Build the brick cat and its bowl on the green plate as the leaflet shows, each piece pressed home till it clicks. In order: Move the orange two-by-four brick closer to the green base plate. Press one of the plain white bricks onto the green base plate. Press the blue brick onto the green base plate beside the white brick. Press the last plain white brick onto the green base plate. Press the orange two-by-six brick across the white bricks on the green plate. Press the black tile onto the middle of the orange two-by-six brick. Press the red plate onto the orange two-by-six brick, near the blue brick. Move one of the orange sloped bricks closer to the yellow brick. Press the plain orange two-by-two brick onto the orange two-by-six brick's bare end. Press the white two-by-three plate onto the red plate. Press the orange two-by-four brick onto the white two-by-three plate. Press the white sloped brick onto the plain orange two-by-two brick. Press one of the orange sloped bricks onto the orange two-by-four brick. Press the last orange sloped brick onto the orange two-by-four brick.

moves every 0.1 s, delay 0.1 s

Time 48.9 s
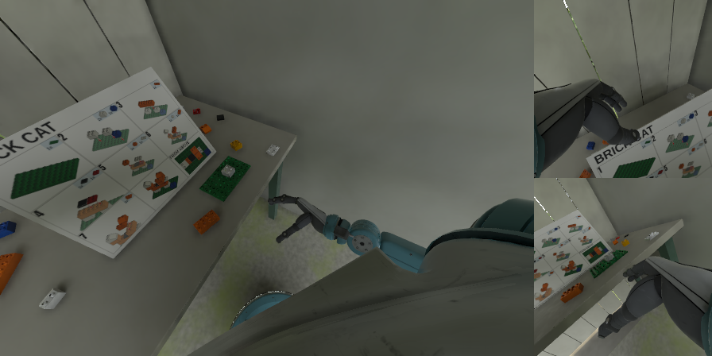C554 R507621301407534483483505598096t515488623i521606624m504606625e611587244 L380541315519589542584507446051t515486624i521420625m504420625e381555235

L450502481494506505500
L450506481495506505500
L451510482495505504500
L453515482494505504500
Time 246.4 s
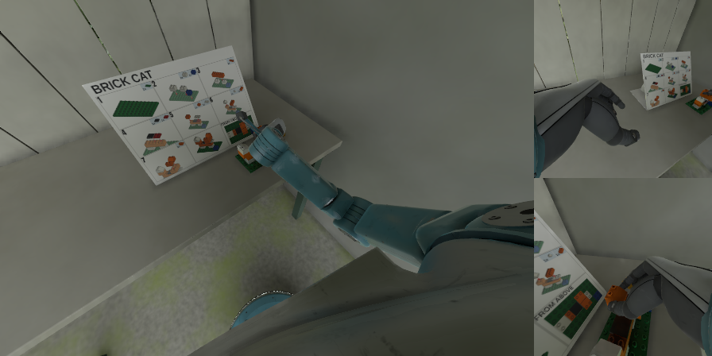C554 R496600369452567557576498565017t518524625i516567626m506545562e555603293 L385564267561570536551500414034t515487624i515420625m506456574e388520160

R500501500t500498500i500502500
Rt499493499i500508499m500499504
R500500500t498488499i500514499m500499506
R500494501t498491500i500511500
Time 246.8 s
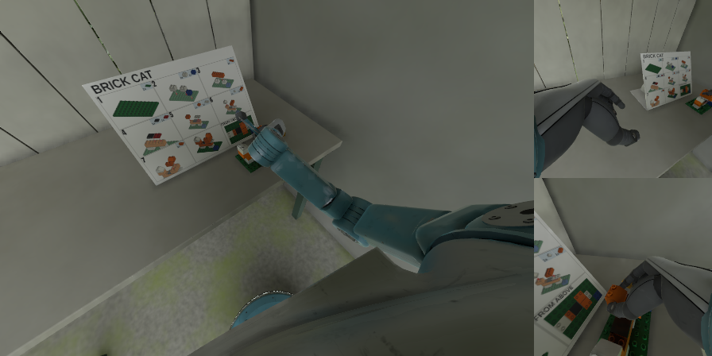C554 R496600369453567557576498565021t518521624i516570626m506544563e555603292 L385564267561570536551500414034t515487624i515420625m506456574e388520160

R500488501500499500500t498496500i499506500m500500506
R499479503500497500500m500500506e500493511
R498471506500494500500m500500505e501489517
R497461510500489500500m500500503e501485522
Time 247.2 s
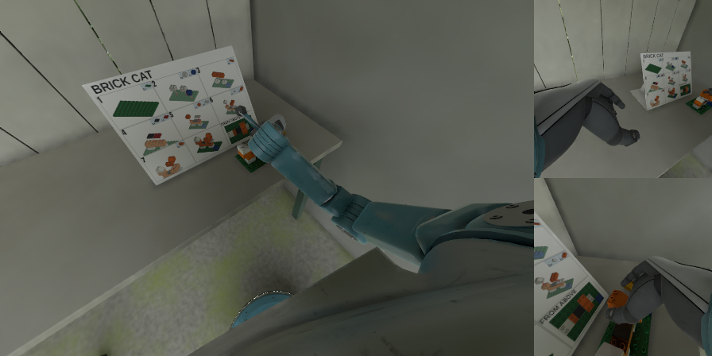C554 R495595370451567557575498566034t516513624i515581625m506543571e554601295 L385564267561570536551500414034t515487624i515420625m506456574e388520160

R496455513500486500500e501482525
R495451515500483500500e502477528
R495450516500481500500
R495450517500481500500
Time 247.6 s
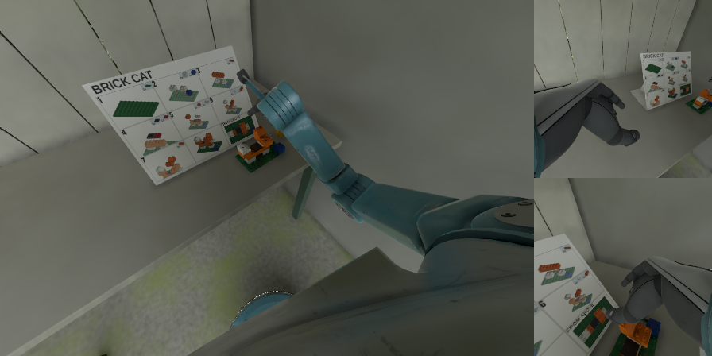C554 R493577374441567546561498580034t515513624i515581625m506543574e555593306 L385564267561570536551500414034t515487624i515420625m506456574e388521160

R494451517501481500500
R494452517501481500500
R495455516500481500500
R495460514500482501500
